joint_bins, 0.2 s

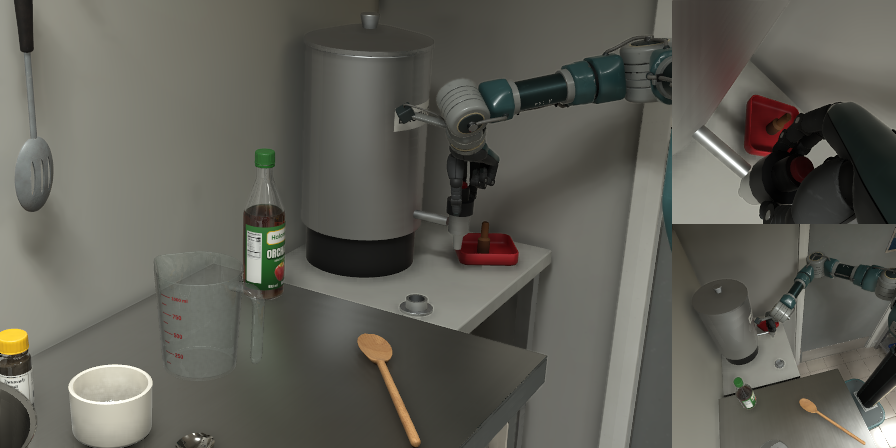R joints 78 63 -91 102 -128 101 -54, 510 -380 147, 1 0 -100, 7 -100 0, 39, tips 14 20 124, 24 74 125, 6 74 125, -9 41 58, -21 41 53. Torso joints 787. Base. Camera -51 1382 776, 39 -86 -35, -91 -42 3

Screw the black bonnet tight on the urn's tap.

128 127 128 127 128 130 132 65 128 128 128 128 128 128 128 128 128 127 129 127 128 129 127 128 128 128 128
